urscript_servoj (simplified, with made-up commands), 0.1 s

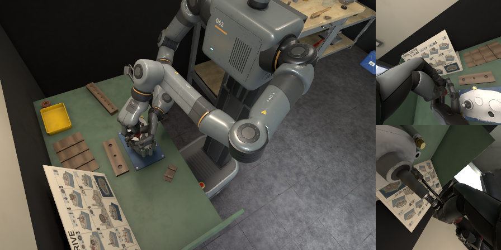R joints 6 34 -51 99 -83 -24 15, 538 -32 1054, 99 -16 0, 16 98 -15, 3, tips 17 37 124, 24 56 125, 6 57 124, -13 57 121. L joints 72 33 -78 112 47 -97 109, 512 -41 1126, -11 -2 -99, -95 -30 12, 9, tips 20 -34 123, 24 -51 124, 6 -68 126, -14 -43 58. Torso joints 843. Base. Camera 698 393 1807, -42 -39 -82, -77 62 10
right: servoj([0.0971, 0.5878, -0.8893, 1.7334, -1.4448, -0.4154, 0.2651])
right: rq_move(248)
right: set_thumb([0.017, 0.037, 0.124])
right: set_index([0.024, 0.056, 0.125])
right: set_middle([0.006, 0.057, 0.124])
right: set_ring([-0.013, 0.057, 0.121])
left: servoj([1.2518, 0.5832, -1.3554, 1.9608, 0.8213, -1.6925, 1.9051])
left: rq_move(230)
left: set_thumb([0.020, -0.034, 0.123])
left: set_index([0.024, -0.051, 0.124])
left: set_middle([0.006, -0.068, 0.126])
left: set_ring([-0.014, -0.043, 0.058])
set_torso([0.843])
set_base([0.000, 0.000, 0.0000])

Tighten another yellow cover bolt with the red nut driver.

right: servoj([0.0976, 0.5840, -0.8905, 1.7328, -1.4406, -0.4163, 0.2571])
right: set_ring([-0.014, 0.057, 0.121])
left: servoj([1.2615, 0.5757, -1.3653, 1.9486, 0.8377, -1.7179, 1.8864])
left: rq_move(255)
left: set_thumb([0.018, -0.037, 0.122])
left: set_middle([0.006, -0.060, 0.124])
left: set_ring([-0.013, -0.043, 0.058])
